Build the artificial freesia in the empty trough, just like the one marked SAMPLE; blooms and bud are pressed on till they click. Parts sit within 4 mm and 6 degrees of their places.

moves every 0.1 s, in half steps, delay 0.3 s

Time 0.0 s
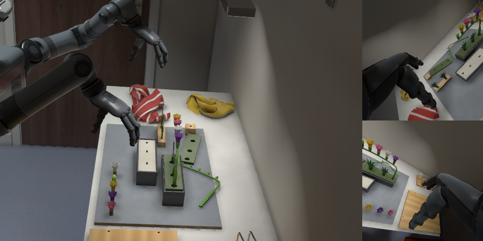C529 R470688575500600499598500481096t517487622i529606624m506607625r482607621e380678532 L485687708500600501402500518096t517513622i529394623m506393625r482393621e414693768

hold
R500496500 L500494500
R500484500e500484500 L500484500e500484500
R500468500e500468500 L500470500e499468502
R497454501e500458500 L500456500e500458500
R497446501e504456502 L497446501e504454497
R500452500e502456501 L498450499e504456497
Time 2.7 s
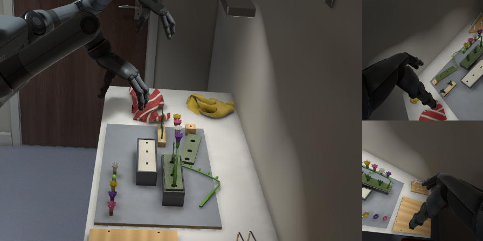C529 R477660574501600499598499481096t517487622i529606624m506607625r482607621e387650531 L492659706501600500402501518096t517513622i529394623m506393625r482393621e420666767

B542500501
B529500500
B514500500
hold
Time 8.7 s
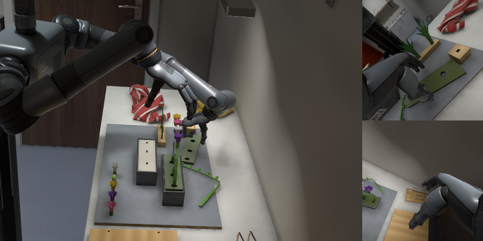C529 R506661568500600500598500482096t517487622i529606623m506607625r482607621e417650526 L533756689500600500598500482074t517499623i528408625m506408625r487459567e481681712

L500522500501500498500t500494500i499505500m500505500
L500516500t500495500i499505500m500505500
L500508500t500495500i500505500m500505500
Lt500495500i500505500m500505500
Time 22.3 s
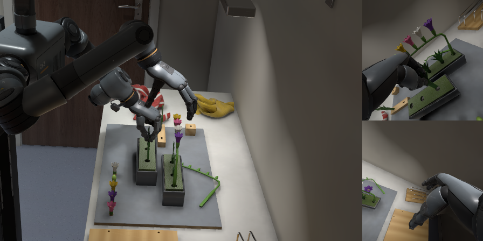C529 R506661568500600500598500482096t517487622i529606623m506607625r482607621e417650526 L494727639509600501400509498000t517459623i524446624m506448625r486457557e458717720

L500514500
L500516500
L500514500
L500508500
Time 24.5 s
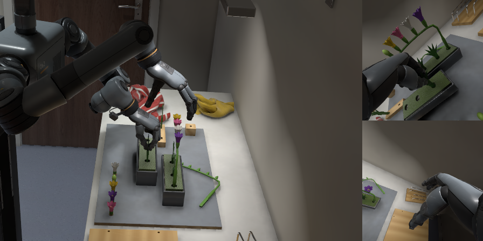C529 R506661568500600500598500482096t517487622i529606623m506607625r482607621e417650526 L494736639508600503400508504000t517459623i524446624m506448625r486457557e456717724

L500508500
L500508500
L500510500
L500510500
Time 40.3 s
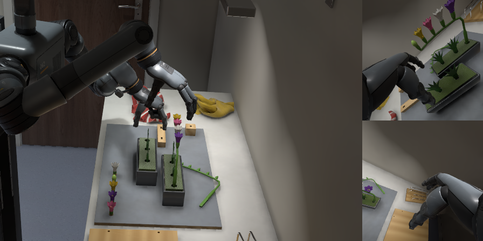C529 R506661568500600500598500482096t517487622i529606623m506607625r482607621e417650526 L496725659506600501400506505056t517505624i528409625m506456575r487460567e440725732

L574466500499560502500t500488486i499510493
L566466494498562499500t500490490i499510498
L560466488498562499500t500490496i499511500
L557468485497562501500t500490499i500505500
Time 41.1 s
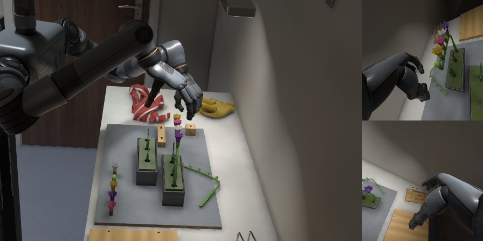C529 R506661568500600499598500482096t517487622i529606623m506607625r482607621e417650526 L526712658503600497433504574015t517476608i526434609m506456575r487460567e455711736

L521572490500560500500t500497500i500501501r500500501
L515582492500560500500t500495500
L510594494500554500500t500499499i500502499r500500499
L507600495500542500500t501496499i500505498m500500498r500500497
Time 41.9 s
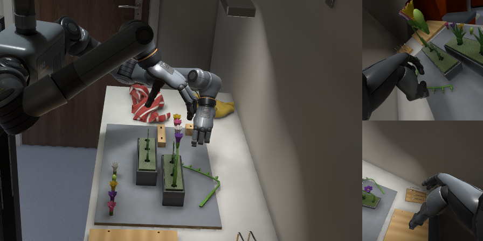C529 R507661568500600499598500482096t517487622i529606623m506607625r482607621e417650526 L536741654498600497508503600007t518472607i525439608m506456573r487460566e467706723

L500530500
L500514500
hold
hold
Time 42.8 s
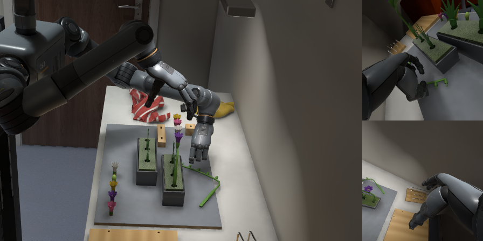C529 R506661568500600500598500482096t517487622i529606623m506607625r482607621e417650526 L536756653498600497511503599009t517472608i525437609m506456575r487460566e465709720

L501536498
L500530500
L498522499
L498512499
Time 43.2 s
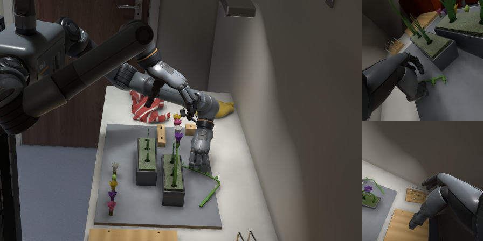C529 R507661568500600500598500482096t517487622i529606623m506607625r482607621e417650526 L537762653499600497511503599009t517472608i525437609m506456575r487460566e465710718

hold
hold
hold
L500502500
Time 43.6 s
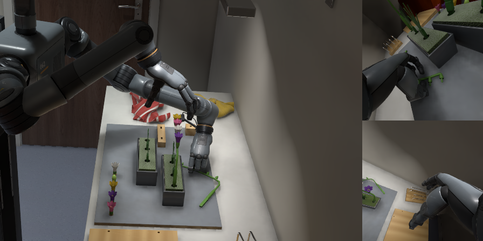C529 R506661568500600500598500482096t517487622i529606623m506607625r482607621e417650526 L537766653499600497511503599009t517472608i525437609m506456575r487460566e464711717

hold
L500502500
L500502500
L500504500
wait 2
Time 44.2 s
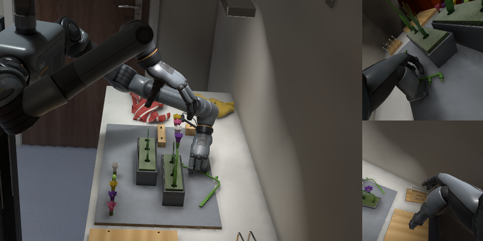C529 R506661568500600500598500482096t517487622i529606623m506607625r482607621e417650526 L537766653499600497511503599009t517472608i525437609m506456575r487460566e464712717

hold
L499500502
L499502502
L500504500
hold
L500502500
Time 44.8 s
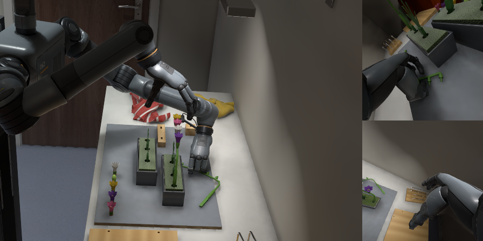C529 R506661568500600500598500482096t517487622i529606623m506607625r482607621e417650526 L537767653499600497511503599009t517472608i525437609m506456575r487460566e464712717

L500504500
hold
Lt499500500
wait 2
Lt500495500i500505500
hold
Li500505500
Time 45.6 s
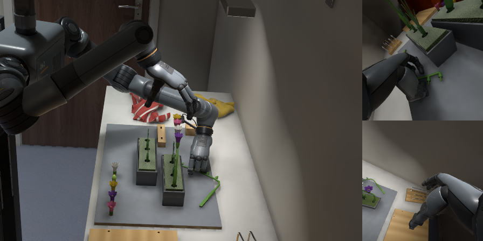C529 R506661568500600499598500482096t517487622i529606623m506607625r482607621e417650526 L537767653499600497511503599009t517472607i525437609m506456575r487460566e464712716

Li500505500
Li500505500
Lt500498500i500505500
Lt500497500i500505500
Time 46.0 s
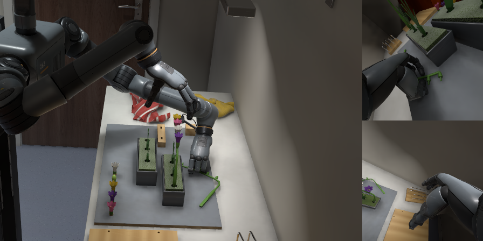C529 R506661568500600499598500482096t517487622i529606623m506607625r482607621e417650526 L537767653499600497511503599002t517468607i525442609m506456575r487460566e464712716

Lt500496500
Lt500500501i500501500
Lt500499499i500502498m500500499r500500499
Lt501497498i500503497m500500497r500500497
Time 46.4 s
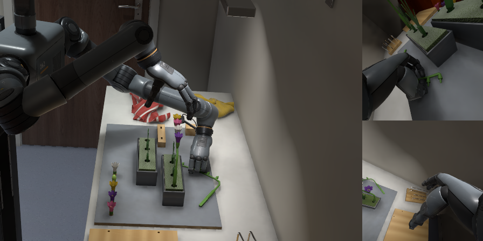C529 R506661568500600500598500482096t517487622i529606623m506607625r482607621e417650526 L537767653499600497511503599000t517466607i524447609m506456575r487460566e464712716

Li500503498
L500502500t501496499i500504499m500500497r500500497
Lm500500497r500500497
Lm500500497r500500497
Lm500500497r500500497
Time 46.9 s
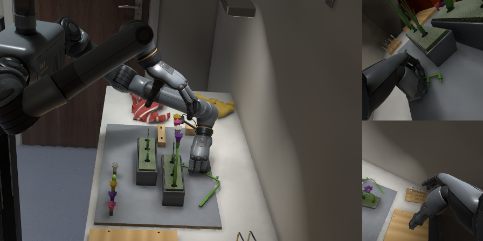C529 R506661568500600500598500482096t517487622i529606623m506607625r482607621e417650526 L537768653499600497511503599000t517465606i524448608m506456572r487460564e464712716

L499504502
Lt500497499m500500497r500499498
hold
hold
L500500500t501494498i500505497m500499499r500499499
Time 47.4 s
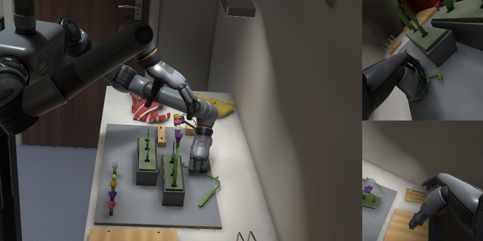C529 R506661568500600500598500482096t517487622i529606623m506607625r482607621e417650526 L537768653499600497511503599000t517465607i524449609m506456568r487460560e464712716

Lt501491497i499507495
L502496501m500499499r500499499
L499490502t502491496i500508495r500499499
L500486500m500500499
L500482500t502493497
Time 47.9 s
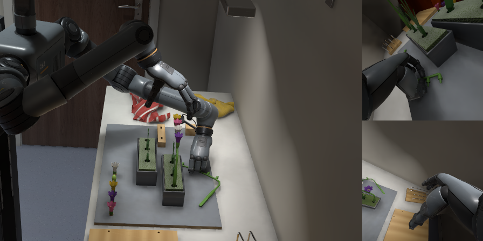C529 R506661568500600500598500482096t517487622i529606623m506607625r482607621e417650526 L537767653499600497511503599000t517464607i524449608m506455565r487458558e464712716

L500476500t502494498i499507496
L500474500
L500476500
L500478500
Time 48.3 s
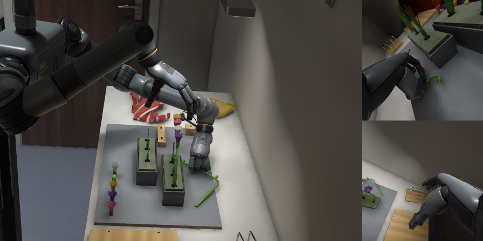C529 R507661568500600500598500482096t517487622i529606623m506607625r482607621e417650526 L537764653499600497511503599000t516463606i524449609m506455564r486457557e464711717

L500482500
L500486500t503493497i499508494
L500492500
hold
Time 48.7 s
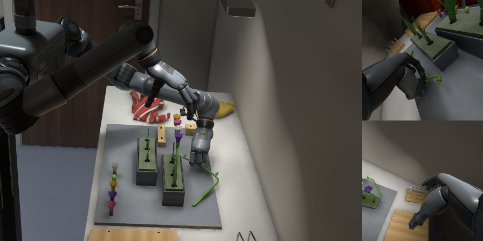C529 R506661568500600500598500482096t517487622i529606623m506607625r482607621e417650526 L537759653499600497511503599000t516463607i524449609m506455564r486457557e465710718

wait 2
Rr500499500
Rr502480501 L500500500498500499500
Rr504449488
Rr505438458
Rr503459449
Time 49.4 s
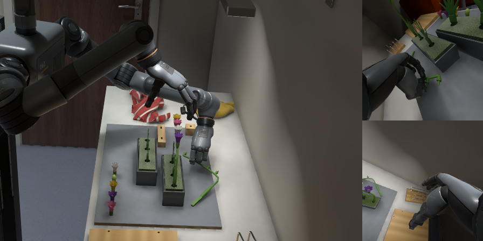C529 R506661568500600500598500482096t517487622i529606623m506607625r482607621e417650526 L537758653499600497511503599000t516463607i524449609m506455564r486457557e465710719

Rr500486462
hold
Rr500500495
Rt500503501i500498501m500497500 L499498502
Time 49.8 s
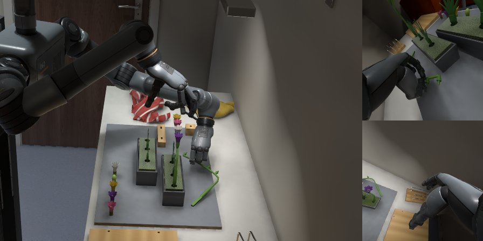C529 R506661568500600500598500482096t517487622i529606623m506607625r487541583e417650526 L537758653500600497511503599000t516463607i524449609m506455564r486457557e465710719

Rt500508502i499492501m500492500 L499496506503500499500
Rt500512502i499489501m500488500 L500492513504500497500i499509494m500500499r500500499
Rt500510501i499488500m500488500 L499486520505500494500
Rt500511500i499489500m500488500 L498482526509500491500
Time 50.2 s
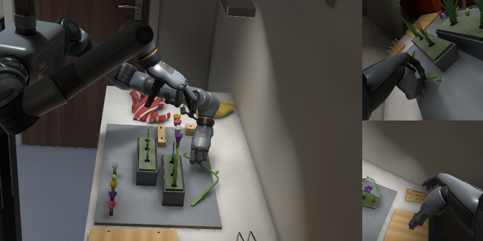C529 R507661568500600500598500482096t517488622i529606624m506606625r487540568e417650526 L537758653500600497511503599000t516463607i524449609m506455564r486457557e465710719

Rt500509500i499488500m500488500 L499478533511500488500
Rt500510500i499488500m500488500 L499472538514502487500
Rt500510500i499489500m500488500 L500468543515502483500
Rt500509500i499488500m500488500 L499464545516502481500
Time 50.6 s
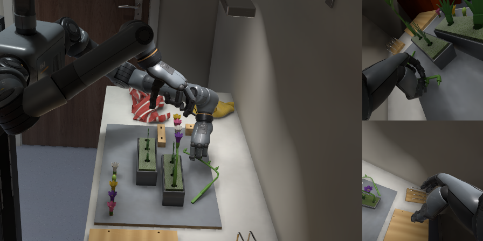C529 R507661568500600500598500482073t517501624i528590625m506591625r487540567e417650526 L537755658504600501510498599000t516463607i524449609m506455563r486457556e464710723

Rt500509500i500495500m500495500 L498462546520504479500
Rt500509500i500495500m500495500 L498458548521506477500
Rt500503499i500496499m500497499r500500499 L498458546522508475500
Rt501516496i499489498m500488497r500500497 L499460545523510473500
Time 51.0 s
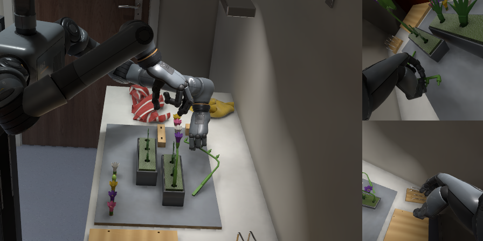C529 R507661568500600500598500482046t517513624i526575625m506576625r487540567e417650526 L537749667516598512511486598000t516463607i524449609m506455563r486457556e461708731

Rt500501500i500499500m500499500r500501500 L499464542523510473500
Rt501513497i500496499m500495499r500501499 L499466538521512473500
Rt499495501i500505501m500505501r500500501 L499470533521514473500t504492497i499509493
Rt499496501 L500474531521514473500
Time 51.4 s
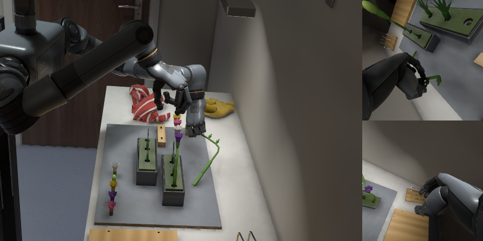C529 R506661568500600500598500482028t517523623i525568624m506569623r487540566e417650526 L537740677535590526512468594000t516463607i524449609m506455563r486457556e458705739

Rm500504501 L499476529520516474500
R498500504 L498478526520516474500
R495504522500498500500 L498476521520518474500
R490508546497494501500 L497478519519520476500t504495498i499507495m500500501r500500501
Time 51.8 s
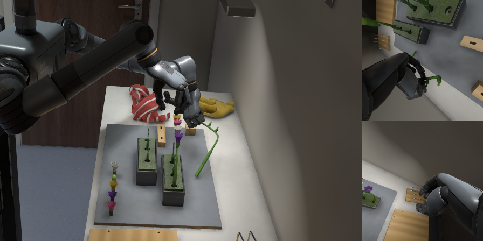C529 R506661568500600500598500482027t517526623i526569624m506569624r487540566e417650526 L538733685556576535512451587000t516463607i524449609m506455563r486457556e454701747

R485514573492486503500 L497480519519520476500t503498500i500504497m500500502r500501502
R483516590487478503500 L497484519519520476500m500500504r500501503
R483516590483472502500 L499484515516522477500
R483514581483468502500 L500486513516522477500m500501503r500501503
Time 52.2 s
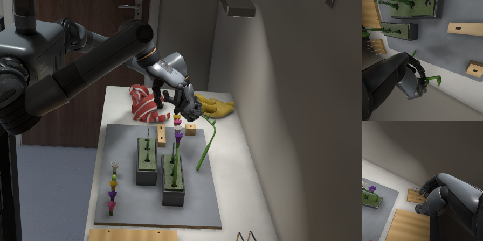C529 R505662573500600499599500484031t516523624i526570625m506571624r487540566e418650526 L538727690573558536513437577000t516463607i524449609m506455563r486457556e450698753

R483512572483466502500 L498486512518524478500
R485512564482466500500 L495486509517524480500
R485512560482468500500 L496486507517526480500
R486512558483468498500 L498488508517526480500
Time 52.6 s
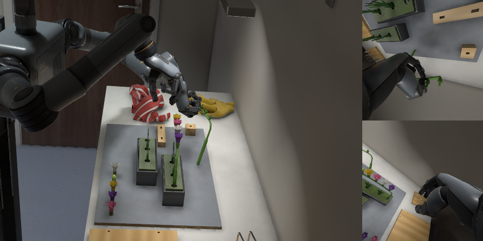C529 R502665591499599487600502503031t516523624i526570625m506571624r487540566e427650531 L538723693587539529512425565000t517464607i524449609m506456567r487458560e445694758

R488510554484466496500 L498490508516526481500
R487510552482466495500 L495490504516528481500
R486510549482468495500 L494488503516528481500
R486508549483468494500 L494486503516528481500
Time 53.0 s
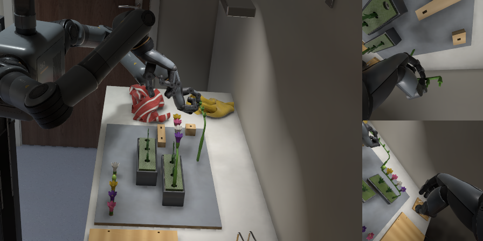C529 R499668604504596474596504527031t516523624i526570625m506571624r487540566e435650536 L538720694596522516511416552000t517464607i524449609m506456568r487459561e439690763

R487508547484468492500 L492480503515528483500
R485510546484468492500 L490474502515530485500
R486510545487466491500 L490466502516530486500
R486510545487466491500 L490460502516530486500
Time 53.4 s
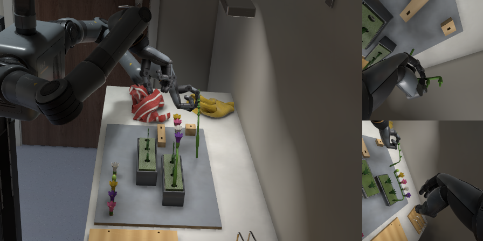C529 R497670614515592463587505549031t516523624i526570625m506571624r487540566e440649540 L537717694600508497508409540000t517464607i524449609m506456568r487459561e434683768

R487510543486468488500 L488458501516530486500
R486510545486468488500e501464512 L488454501515530485500
R485510546489466487500e475410509 L490450502514530487500
R483510545489466487500e452370514 L490446497514532487500e489380478
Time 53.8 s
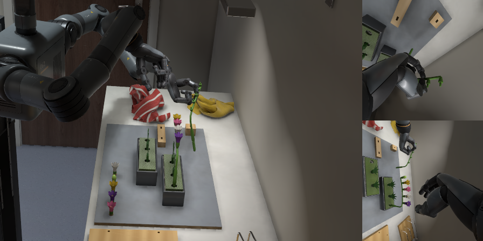C529 R495672624531586459573507569031t516523624i526570625m506571624r487540566e444649544 L535710694597499476506404527000t517464607i524449609m506456568r487459561e429670771

R483508541489468486500e438358529 L488454492514530489500
R486508540492468485500e433368542 L486464493514528494500
R488510541494468486500e444396548 L490462497513528493500
R487510543494468486500e462430543 L494456499514530491500
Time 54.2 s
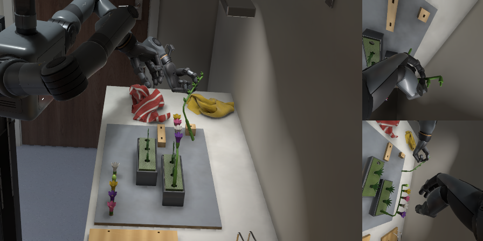C529 R493674634549578460554509584031t516523624i526570625m506571624r487540566e440632547 L533699693588493454500401516000t517464608i524449609m506456568r487459561e426648770

R485510546492466485500e486464531 L492456498514534491500
R487510547495466484500e505488521 L493456496514534491500
R487514547498468483500 L495458493515534492500
R486514549498468483500 L495464493514534494500
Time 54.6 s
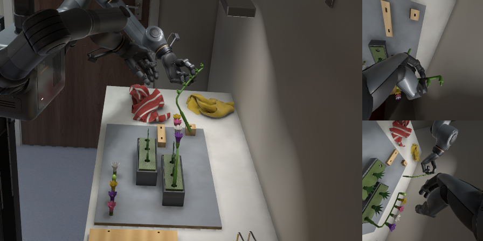C529 R490676644566569469534510593031t516523624i526570625m506571624r487540566e429610557 L530690691576494436496400505000t517464608i524449609m506456568r487459561e423636766

R488514554498466483500e511488535 L495470493513532493500
R489516560498466481500e506476550 L496472495513532493500
R494522569498468481500e513478563 L496478495512530495500
R500526574500468482500e529498562 L497486496511528497500
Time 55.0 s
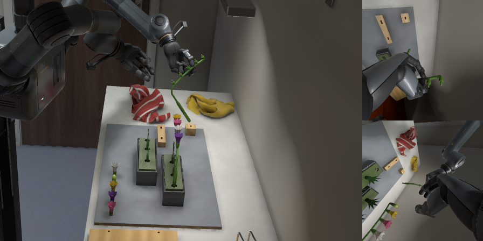C529 R488678655580558484512511599031t516523624i526570625m506571624r487540566e431608561 L527682689557498418491400496000t517464608i524449609m506456568r487459561e421634765

R517532572501474485500e549524550 L500492496510524498500
R533534562503480490500e558540539 L503494495508520497500t502496498i499506496
R540530541503488495500 L503498495505516498500
R535520520502494496500 L500498496504512500500t502494497i499507495m500499499r500500499
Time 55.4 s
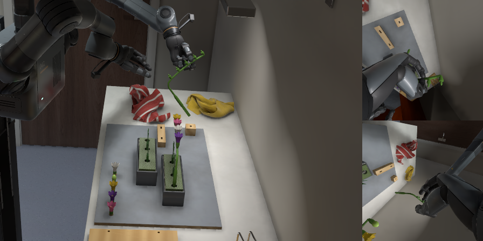C529 R487682670588547504489512599031t516523624i526570625m506571624r487540566e435605574 L525677688537504407485402490000t517464608i524449609m506456568r487459561e424638767

R520510506 L497498496503506499500t502497499i500505497
hold
Lm500500501r500500501
hold
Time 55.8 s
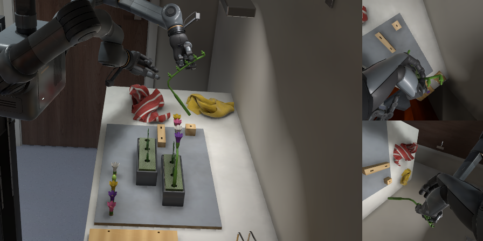C529 R495688680590542514479512597031t516523624i526570625m506571624r487540566e444612580 L526677687526508404483402487000t517464607i524449609m506456568r487459561e428645768

R502500501
R508502506504504505500 Lt502496498i500506496
R514502512510508507500
R521504515512508508500 Lt502494497i500507495m500500499r500500499
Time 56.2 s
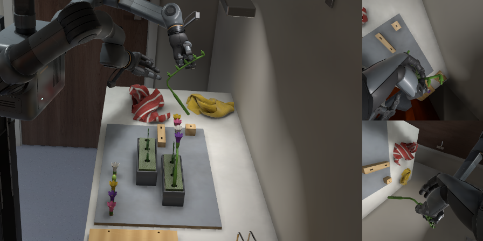C529 R495688680590542514479512597031t516523624i526570625m506571624r487540566e445612580 L525677687525509404482402487000t518464608i524449609m506456568r487459561e428645768

R526508516512508508500t500503500i500497500m500498500
R530510516510508507500t500506500i500495500m500496500 Lm500500498r500499498
R532512512508506506500i500495500m500496500 Lt502496499i500505497m500500499r500500499
R527512509t500505500i500495500m500496500 Lm500500501r500500501
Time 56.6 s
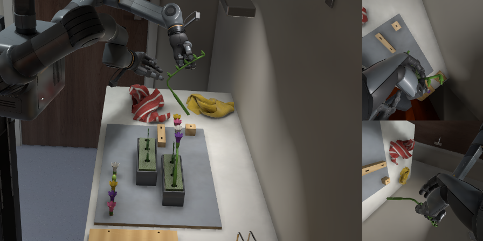C529 R498689682589545513483506598031t516523624i526570625m506571624r487540566e448615581 L525677687525509404482402487000t518464607i524449609m506456568r487459561e428645768

R520510506502502501500t500504500i500495500m500496500
R512508502t500504500i500495500m500496500
R507504499t500504500i499495500m500495500 Lt502495498i500506496
Rt500504500i499494500m500495500
